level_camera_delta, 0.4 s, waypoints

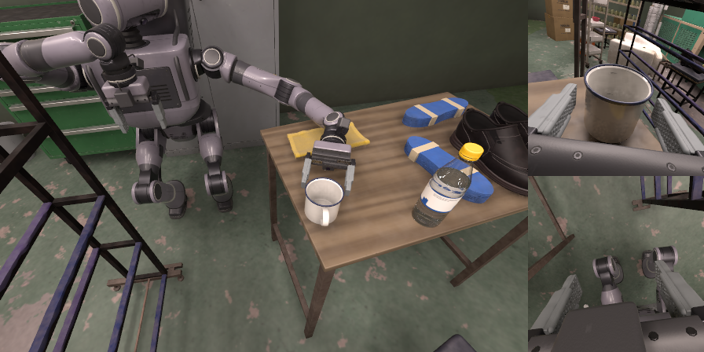R -348 366 578, 0 100 0, -99 0 -13, 94. L 127 454 411, -28 19 -94, -96 -1 28, 94. Camera 1238, -4 71 70, 100 5 0

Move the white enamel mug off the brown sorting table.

R500500500 L495504486500500500501
